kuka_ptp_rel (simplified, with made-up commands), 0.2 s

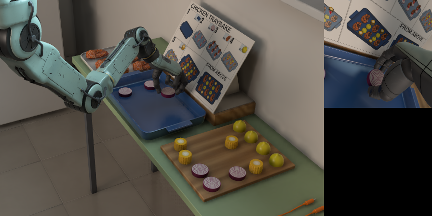R joints -46 33 72 -31 -85 55, 615 423 924, 0 0 -100, 98 -21 0, 48, tips 20 22 148, 31 88 149, 8 90 150, -14 52 67. Torso joints 705. Base. Camera 110 -1057 1900, 26 79 -56, 96 -29 2

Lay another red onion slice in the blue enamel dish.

PTP_REL {A1 -1.23, A2 1.57, A3 -3.26, A4 -0.80, A5 0.43, A6 2.82}
GRIP(33.5)
